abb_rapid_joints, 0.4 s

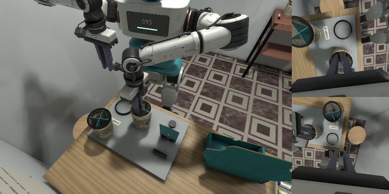R joints 122 32 -95 107 -61 93 -95, 379 -102 247, 0 0 -100, -17 -99 0, 22. L joints 111 19 -110 91 110 -77 -33, 467 65 121, 0 0 -100, -99 17 0, 16. Torso joints 334. Base. Camera 814 247 664, -59 -24 -77, -34 94 -3
T_ROB_R: MoveAbsJ [121.6,31.5,-95.4,107.2,-61.1,93.1,-95.1], vmax, fine, tool0;
T_ROB_R: g_MoveTo 21.6;
T_ROB_L: MoveAbsJ [111.0,19.3,-110.3,91.4,109.8,-77.4,-33.3], vmax, fine, tool0;
T_ROB_L: g_MoveTo 16.1;
Set_torso [334.4];
Set_base [0.0,0.0,0.0];

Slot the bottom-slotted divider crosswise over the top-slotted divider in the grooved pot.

T_ROB_R: MoveAbsJ [121.6,31.5,-95.4,107.3,-61.1,93.1,-95.0], vmax, fine, tool0;
T_ROB_L: MoveAbsJ [112.9,19.7,-108.4,90.8,111.5,-80.2,-33.8], vmax, fine, tool0;
Set_base [-0.2,0.0,0.0];
